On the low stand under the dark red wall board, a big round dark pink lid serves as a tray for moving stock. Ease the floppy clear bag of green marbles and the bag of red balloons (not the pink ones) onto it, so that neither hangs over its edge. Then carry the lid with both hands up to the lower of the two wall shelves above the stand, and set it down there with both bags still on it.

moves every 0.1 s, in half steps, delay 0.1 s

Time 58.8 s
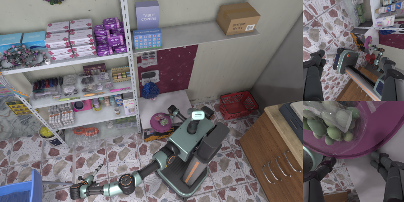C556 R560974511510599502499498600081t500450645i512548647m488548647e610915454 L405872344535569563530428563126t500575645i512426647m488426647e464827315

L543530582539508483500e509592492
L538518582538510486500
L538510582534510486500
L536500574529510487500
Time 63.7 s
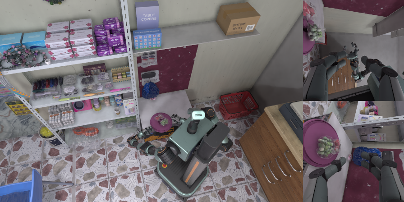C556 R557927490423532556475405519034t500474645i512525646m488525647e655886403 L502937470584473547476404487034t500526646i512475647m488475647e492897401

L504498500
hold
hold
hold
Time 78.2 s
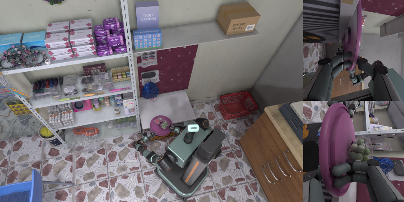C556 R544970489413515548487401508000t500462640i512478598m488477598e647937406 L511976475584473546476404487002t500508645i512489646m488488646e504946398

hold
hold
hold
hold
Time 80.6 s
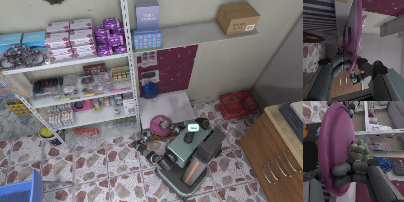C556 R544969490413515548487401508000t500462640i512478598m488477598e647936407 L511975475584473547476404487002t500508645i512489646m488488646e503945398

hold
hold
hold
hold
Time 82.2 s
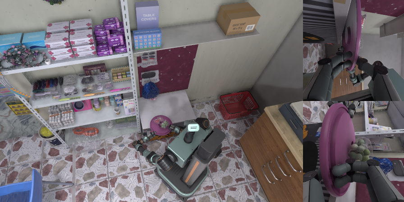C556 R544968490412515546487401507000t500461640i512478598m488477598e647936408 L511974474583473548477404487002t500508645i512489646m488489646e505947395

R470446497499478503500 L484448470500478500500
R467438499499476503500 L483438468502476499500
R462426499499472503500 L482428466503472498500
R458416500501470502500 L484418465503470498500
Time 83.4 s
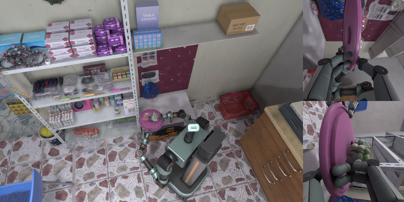C556 R518915487401513490487401499000t500461640i512478598m488477598e632953461 L500921457543474587488403477002t500508645i512489646m488489646e524954347

R468390494499486503500 L482392485504486500500
R467386492499488503500 L482388485503488501500
R470386493501492502500 L480390486503492501500
R473386491501494502500 L481392488503494501500
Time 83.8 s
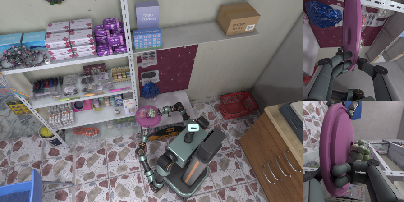C556 R511891486403513479488401497000t500461640i512478598m488477598e604951476 L495898453533473590491404475002t500508645i512489646m488489646e509950339

R475386489 L479390489
R477386488 L478392490
R478382487502502503500 L476388491503502498500
R483386487502504503500 L476390491503504498500
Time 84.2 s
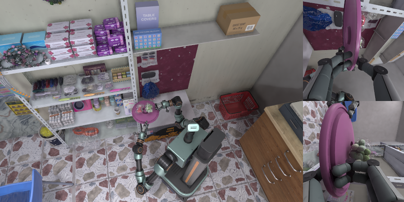C556 R505867484404513476488401496000t500461640i512478598m488477598e574936485 L490874451531473591492404474002t500508645i512489646m488489646e481934333

R484386486499508503500 L476390491504506500500
R484384486499510503500 L474388492503508501500
R487386487499510503500 L474390495503510501500
R490388487500512504500 L476390498503512501500
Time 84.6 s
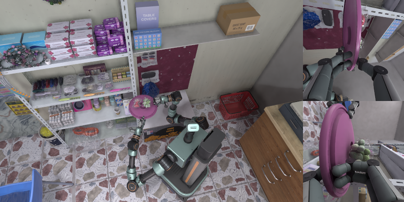C556 R501843481403513481487401495000t500461640i512478598m488477598e552914487 L485850449535472589491404474002t500508645i512489646m488489646e464918337

R494384487502516503500 L476388498504514500500
R498384485502516503500 L478390499503514501500
R501384486500518504500 L482388501503516501500
R504386488500518504500 L485386502503518501500
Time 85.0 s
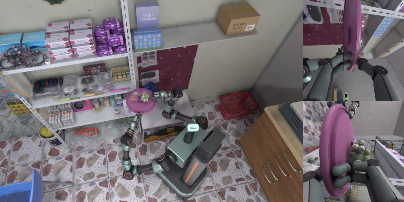C556 R498819479401513491487401495000t500461640i512478598m488477598e542889485 L479826449544471585488404473002t500508645i512489646m488489646e456913361

R509384488500520504500 L490386506503518501500
R514386489500520504500 L494388509503518501500
R522384489500520504500 L500386512503518501500
R529384494500520504500 L509386515503520501500
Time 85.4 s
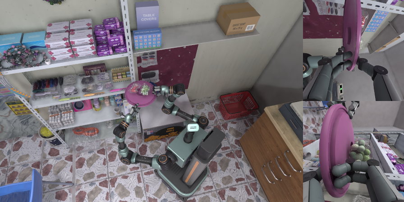C556 R499795477401512505487401496000t500461640i512478598m488477598e541864484 L476802449556471577485404475002t500508645i512489646m488489646e452896386

R538390498501520506500 L520392518503518501500
R545394501501518506500 L527394521503516501500
R554400505500516504500 L539400526503516501500
R565402510500516504500 L550404528503514501500
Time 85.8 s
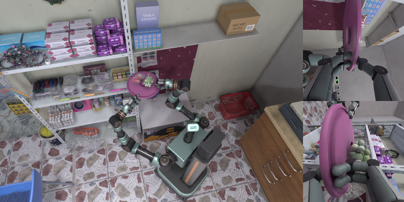C556 R506771476403511520488401497000t500461640i512478598m488477597e549840482 L479779453567471568482404476002t500508645i512489646m488489646e457872403

R573412516500512504500 L564412532503510501500
R581418521502510503500 L572418534503508501500
R587430527502506503500 L580432536502506499500
R591438531500504504500 L587440539
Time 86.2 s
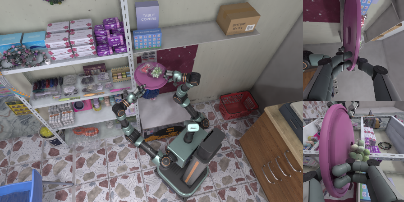C556 R522752480405511530488401498000t500461640i512478598m488477598e564821482 L492759460574471561481404477002t500508645i512489646m488489646e467852412

R596448538500502504500 L593448542502500499500
R596456542 L596456542
R592466544502498503500 L594468543502498499500
R585474544 L587476543502496499500
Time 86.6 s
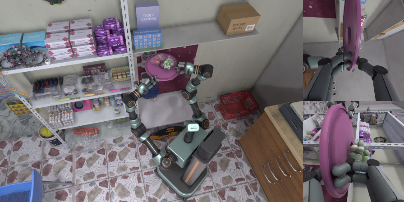C556 R542741489406510531489401498000t500461640i512478598m488477598e581811484 L512748469575471559481405477002t500508645i512489646m488489646e479842419

R568482538501498502500 L568484536
R548488529 L551490525502498499500
R524492513 L526496512
R508496502 L508498502
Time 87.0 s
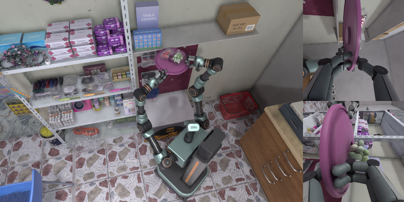C556 R557737498405509530489401497000t500461640i512478598m488477598e593808486 L527745478574470561481405477002t500508645i512489646m488489646e489839425

hold
hold
L501498497502500499500
R501496497499498503500
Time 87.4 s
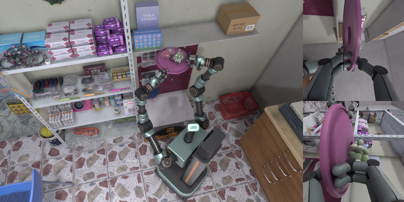C556 R558737499405509530489401497000t500461640i512478598m488477598e594808487 L528745479574470561481405476002t500508645i512489646m488489646e490839425

R500496496
hold
hold
hold
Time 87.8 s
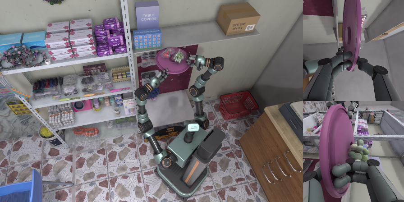C556 R558737499405509529490401497000t500461640i512478598m488477598e594808487 L528745479574470561481405476002t500508645i512489646m488489646e490839425

hold
hold
R513494506 L514496508
R526494519 L527496521
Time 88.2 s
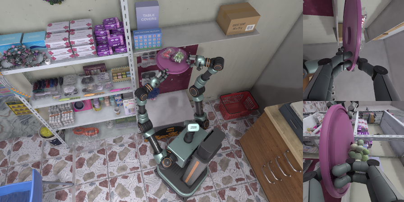C556 R558737499405509529490401497000t500461640i512478598m488477598e594808487 L528745479574470561481405476002t500508645i512489646m488489646e490839425

R533496536499504503500 L531496540500504500500
R532496546499508503500 L526496554500508500500
R525496545499510503500 L518496557502510499500
R520496541501512502500 L513496556502510499500
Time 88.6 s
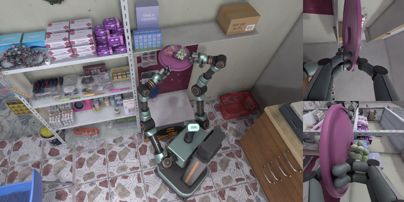C556 R564737507406509532490401498000t500461640i512478598m488477598e599808488 L534744487576470558480405477002t500508645i512489646m488489646e495836426

R515496533501510502500 L508496544500508500500
R511496522499506503500 L506496529500506500500
R505496509 L502498515
R500496500501502502500 L499498503502500499500
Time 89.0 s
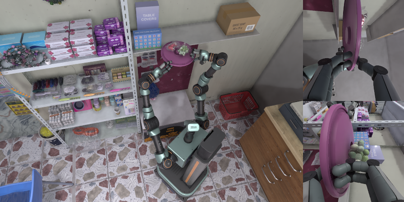C556 R568737515408509539490401498000t500461640i512478598m488477598e601808489 L536744498580471553479405479002t500508645i512489646m488489646e503826422

hold
hold
hold
hold
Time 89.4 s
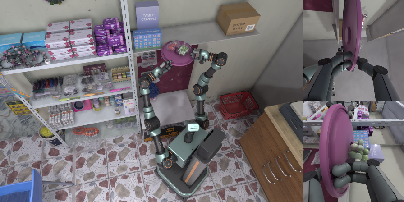C556 R568737516408509539490401498000t500461640i512478598m488477598e601808490 L536744498580470553479405478002t500508645i512489646m488489646e504825422

R501494495
R500494493 L501498495
R500494493
hold
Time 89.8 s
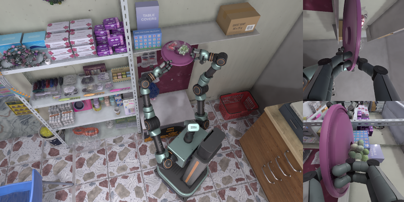C556 R568737515409509539490401498000t500461640i512478598m488477598e601808489 L536744498579470553479405478002t500508645i512489646m488489646e503825422

hold
hold
hold
hold
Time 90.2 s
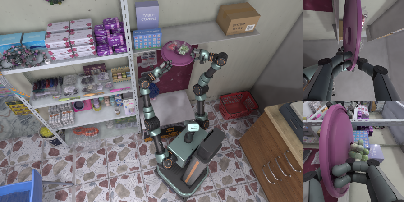C556 R568737515409509539490401498000t500461640i512478598m488477598e601808489 L536744498579470553479405478002t500508645i512489646m488489646e503825422

hold
hold
hold
hold
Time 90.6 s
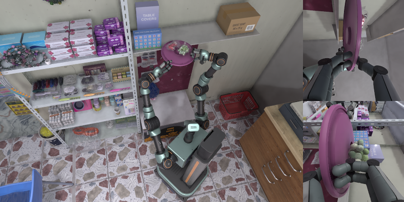C556 R568737515409509539490401498000t500461640i512478598m488477598e601808489 L536744498579470553479405478002t500508645i512489646m488489646e503825422

hold
hold
hold
hold
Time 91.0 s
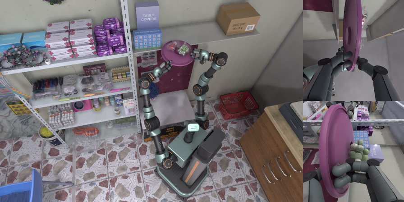C556 R568737515409509539490401498000t500461640i512478598m488477598e601808489 L536744498579470553479405478002t500508645i512489646m488489646e503825422

hold
hold
hold
hold
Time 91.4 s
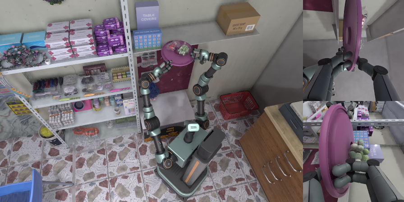C556 R568737515409509539490401498000t500461640i512478598m488477598e601808489 L536744498579470553479405478002t500508645i512489646m488489646e503825422

hold
hold
hold
hold
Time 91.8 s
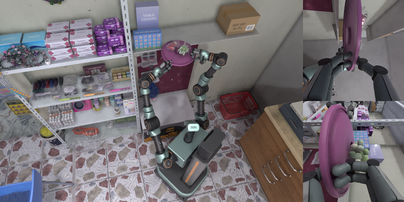C556 R568737515409509539490401498000t500461640i512478598m488477598e601808489 L536744498579470553479405478002t500508645i512489646m488489646e503825422

hold
hold
hold
hold
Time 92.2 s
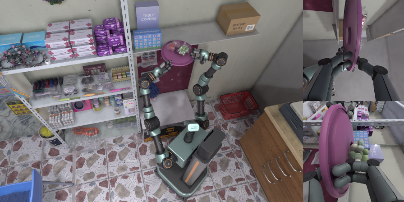C556 R568737515409509539490401498000t500461640i512478598m488477598e601808489 L536744498579470553479405478002t500508645i512489646m488489646e503825422

hold
hold
hold
hold
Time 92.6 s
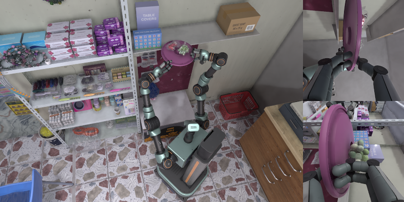C556 R568737515409509539490401498000t500461640i512478598m488477598e601808489 L536744498579470553479405478002t500508645i512489646m488489646e503825422

Li500520490m500517493
hold
hold
hold
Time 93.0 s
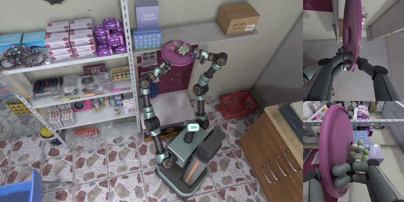C556 R568737515409509539490401498000t500461640i512478598m488477598e601808489 L536744498579470553479405478002t500508645i512489646m488488646e503825422

hold
hold
hold
hold
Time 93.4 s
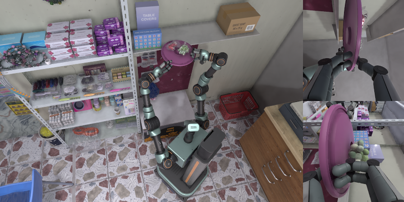C556 R568737515409509539490401498000t500461640i512478598m488477598e601808489 L536744498579470553479405478002t500508645i512490646m488488646e503825422

hold
hold
R500504496e500506500 L500504496e500506500
R500516496e500518500 L501516495e500518500
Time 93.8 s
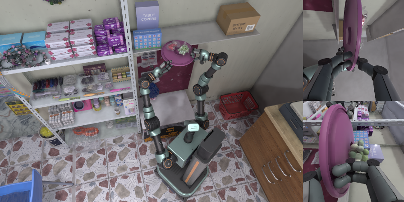C556 R568737515409509539490401498000t500461640i512478598m488477598e601808489 L536744498579470553479405478002t500508645i512490646m488488646e503825422

R500522496e500524500 L500524496e500524500
R500514496e498518501 L500516496e498518501
Re498506501 Le498506501
L501496495
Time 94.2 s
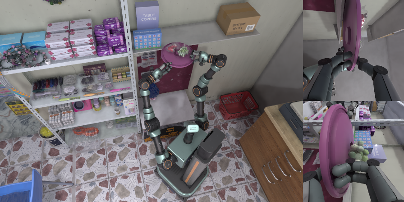C556 R568741515409509539490401498000t500460640i512478598m488477598e601812489 L536749498580470553479405478002t500508645i512489646m488489646e503829422

hold
hold
hold
Lt500478487i500519491m500515494
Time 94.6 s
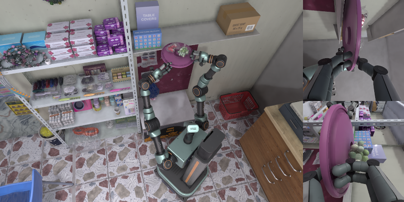C556 R568741515408508539490401498000t500461640i512478598m488477598e601812489 L536748498579470553479405478002t500508645i512489646m488489646e503829422

Lt500489495i500509497m500507498
Lt500501500i500499500m500499500
Lt500502500i500498500m500498500
Lt500502500i500497500m500497500
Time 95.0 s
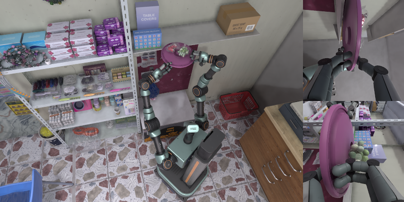C556 R568741515409509539490401498000t500461640i512478598m488477598e601812489 L536748498579470553479405478004t500509646i512489646m488488646e503829422

Lt500502499i500496500m500496500
Lt500511499i500490500m500491500
Lt500519499i500487500m500487500
Lt500514500i500491500m500491500
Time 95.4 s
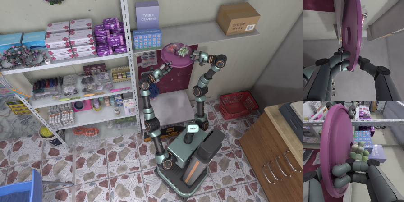C556 R568741515408509539490401498000t500461640i512478598m488477598e601812489 L536748498579470553479405478014t500514645i512484646m488483646e503829422

Lt500506500
hold
Li500499500
hold
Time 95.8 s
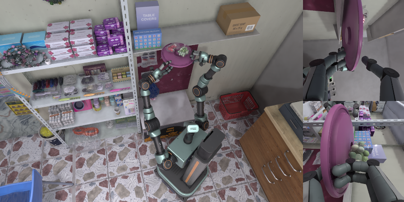C556 R568741515408508539490400498000t500461640i512478598m488477598e601812489 L536748498579470553479405478036t500528645i512475646m488475646e503829422

hold
hold
hold
hold
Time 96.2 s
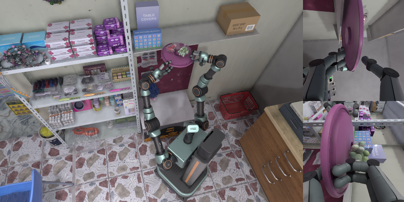C556 R568741515408508539490400498000t500461640i512478598m488477598e601812489 L536748498579470553479405478036t500527645i512474646m488474646e503829422

hold
hold
hold
hold
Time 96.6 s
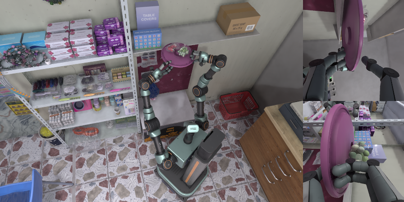C556 R568741515408508539490400498000t500461640i512478598m488477597e601812489 L536748498579470553479405478036t500527645i512474646m488474646e503829422

hold
hold
hold
hold
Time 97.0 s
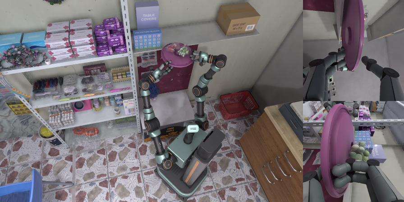C556 R568741515408508539490400498000t500461640i512478598m488477597e601812489 L536748498579470553479405478036t500527645i512474646m488474646e503829422

hold
hold
hold
hold
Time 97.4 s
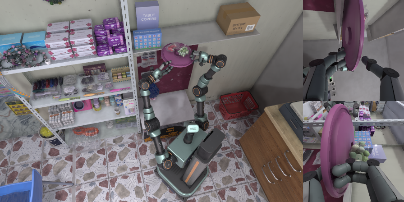C556 R568741515408508539490400498000t500461640i512478598m488477597e601812489 L536748498579470553479405478036t500527645i512474646m488474646e503829422

hold
hold
hold
hold
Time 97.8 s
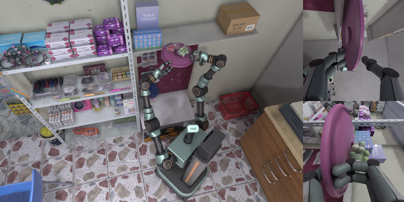C556 R568741515408508539490400498000t500461640i512478598m488477597e601812489 L536748498579470553479405478036t500527645i512474646m488474646e503829422

hold
hold
hold
hold
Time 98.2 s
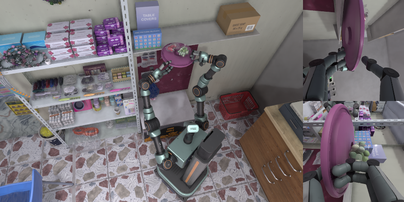C556 R568741515408508539490400498000t500461640i512478598m488477597e601812489 L536748498579470553479405478036t500527645i512474646m488474646e503829422

hold
hold
hold
hold
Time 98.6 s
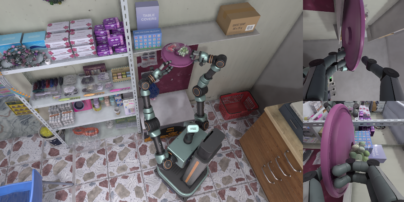C556 R568741515408508539490400498000t500461640i512478598m488477597e601812489 L536748498579470553479405478036t500527645i512474646m488474646e503829422

hold
hold
hold
hold
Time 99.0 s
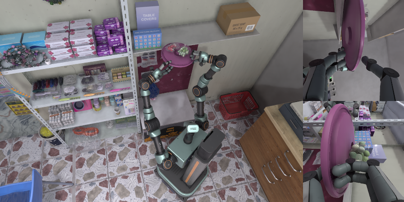C556 R568741515408508539490400498000t500461640i512478598m488477597e601812489 L536748498579470553479405478036t500527645i512474646m488474646e503829422

hold
hold
hold
hold
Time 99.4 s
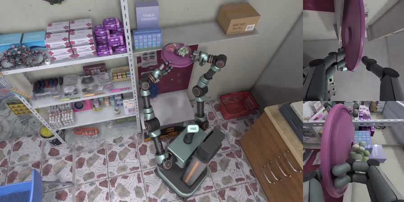C556 R568741515408508539490400498000t500461640i512478598m488477597e601812489 L536748498579470553479405478036t500527645i512474646m488474646e503829422

hold
hold
hold
hold
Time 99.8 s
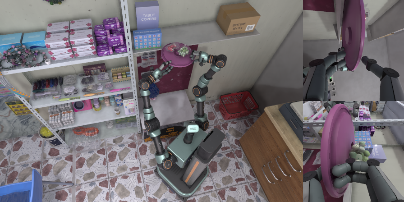C556 R568741515408508539490400498000t500461640i512478598m488477597e601812489 L536748498579470553479405478036t500527645i512474646m488474646e503829422

hold
hold
hold
hold
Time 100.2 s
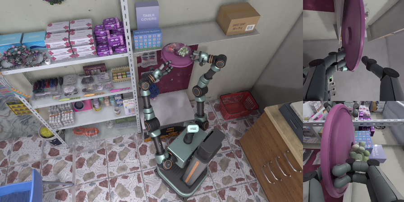C556 R568741515408508539490400498000t500461640i512478598m488477597e601812489 L536748498579470553479405478036t500527645i512474646m488474646e503829422

hold
hold
hold
hold
